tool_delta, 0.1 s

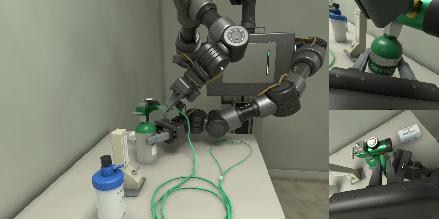R -5 208 779, -65 72 24, 43 9 90, 11. L -76 296 762, -83 5 -56, -56 1 83, 63. Camera 1229, -1 26 97, 100 4 0

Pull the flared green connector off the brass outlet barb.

R500499501500500500509 L498501500500500500491
